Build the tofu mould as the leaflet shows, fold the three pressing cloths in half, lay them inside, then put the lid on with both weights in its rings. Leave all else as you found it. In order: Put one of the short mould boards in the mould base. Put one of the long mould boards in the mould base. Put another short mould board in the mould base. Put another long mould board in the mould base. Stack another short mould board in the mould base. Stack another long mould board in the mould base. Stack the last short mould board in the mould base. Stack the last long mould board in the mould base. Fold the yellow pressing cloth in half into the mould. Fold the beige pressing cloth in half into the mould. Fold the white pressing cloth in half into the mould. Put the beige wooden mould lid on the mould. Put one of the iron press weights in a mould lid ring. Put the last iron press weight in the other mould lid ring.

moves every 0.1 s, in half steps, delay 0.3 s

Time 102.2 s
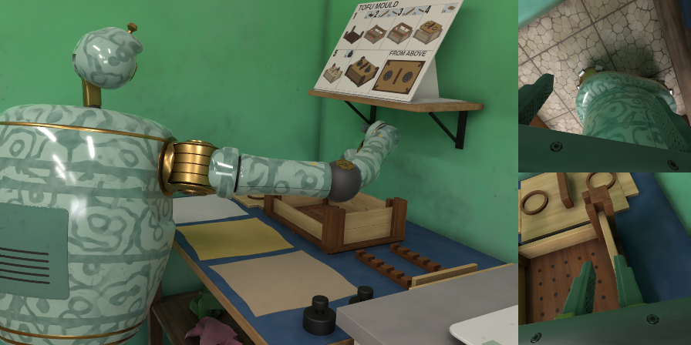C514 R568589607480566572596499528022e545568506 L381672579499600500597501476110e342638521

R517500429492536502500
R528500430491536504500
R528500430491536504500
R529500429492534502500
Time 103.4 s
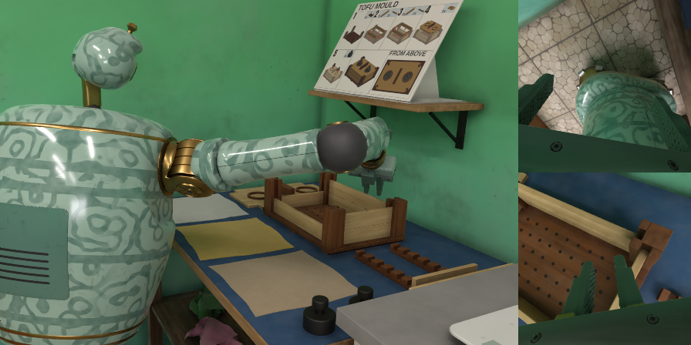C514 R579588563529577557588503452022e534540467 L381672579500600500597501476110e342638521

R527502423491534504500
R531506416491528507500
R535512409493522508500
R538514404492520509500
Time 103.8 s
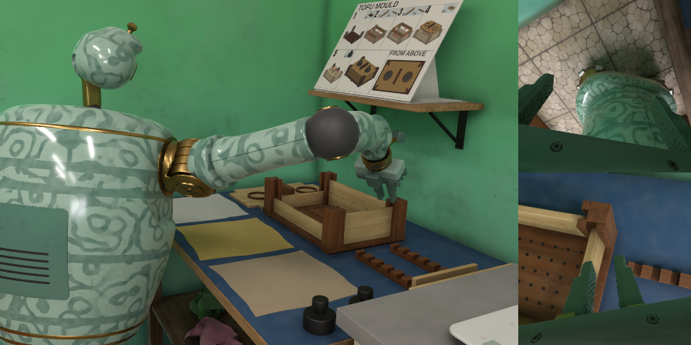C514 R585588548539581544573501432022e529534462 L381672579499600500597501476110e342638521

R538516404491518511500e484500479
R538514404491518511500e487502483
R538514404492520509500e489502487
R537514403492520509500
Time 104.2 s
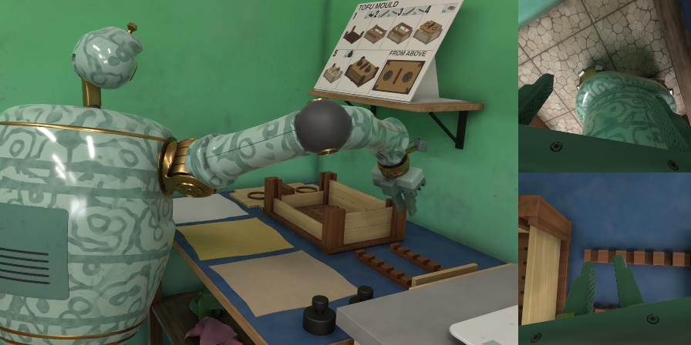C514 R592590531540585534563502422022e525532458 L381672578500600500597500476110e342638521

R536514405492520509500
R537516406492518509500
R534520411492516509500
R525530438494510506500
